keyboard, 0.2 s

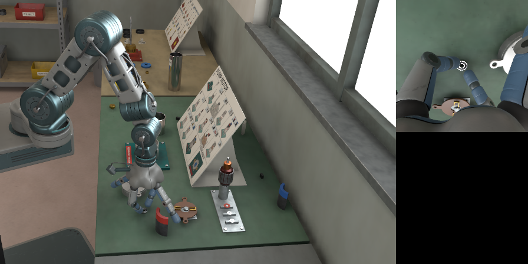R -92 893 1073, -1 100 0, 58 0 81, 17, tips 0 -18 157, 124 0 138, 0 18 157, -125 0 138. Base. Camera 919, 4 50 86, 100 -8 0

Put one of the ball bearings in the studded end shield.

> f3 x1
